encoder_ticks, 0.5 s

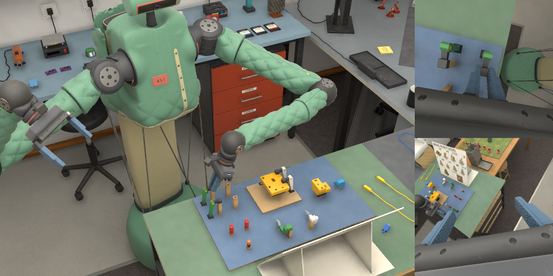R joints 25 73 25 118 -81 93 6, 576 -550 550, 63 38 -67, 47 -88 -6, 110. L joints 71 32 -85 122 -101 71 -15, 555 -87 89, -10 -40 -91, -97 23 0, 14. Torso joints 703. Base. Camera 1599 -787 1395, -64 42 -65, 58 81 -4
2330,2884,2333,3394,1131,3110,2113,110,2855,2411,1079,3440,902,2851,1874,14,703,0,0,2048

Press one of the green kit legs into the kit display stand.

2330,2884,2333,3394,1132,3110,2113,110,2898,2427,1123,3458,969,2887,1876,0,703,0,0,2048
